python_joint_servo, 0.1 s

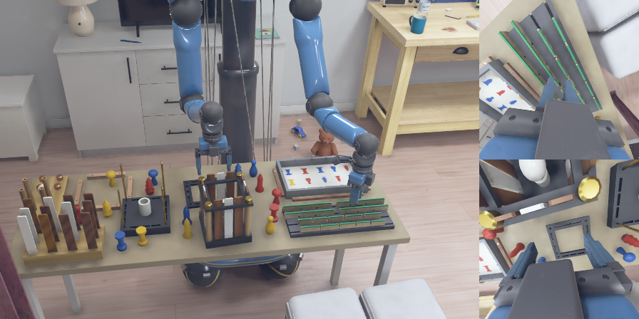R joints -10 -2 122 0 -114 10, 417 -157 162, 10 2 -99, 0 -100 -2, 94. L joints 12 25 78 0 -103 36, 570 321 114, -1 0 -100, 75 -67 -1, 21. Torso joints 736. Base. Camera 1804 -274 1226, -80 12 -59, 14 99 1
right.servo_j([-0.175, -0.030, 2.127, -0.003, -1.993, 0.173])
right.gripper.move(0.094)
left.servo_j([0.211, 0.428, 1.357, -0.004, -1.792, 0.631])
left.gripper.move(0.021)
torso.move(0.736)
base.move(0.000, 0.000, 0.000)

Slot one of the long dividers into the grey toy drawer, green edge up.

left.servo_j([0.188, 0.446, 1.297, 0.000, -1.741, 0.812])
